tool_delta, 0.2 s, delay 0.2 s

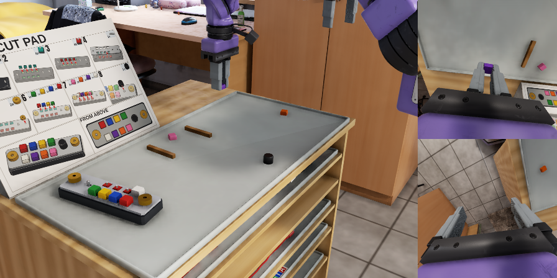R 371 242 1282, 0 100 0, -77 0 -63, 94. L 27 368 1102, 0 100 0, -64 0 -77, 17. Base. Camera 469, 0 43 90, 100 1 0

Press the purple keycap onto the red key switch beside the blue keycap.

R500500500500500500500 L535617499500500493483 B500500500
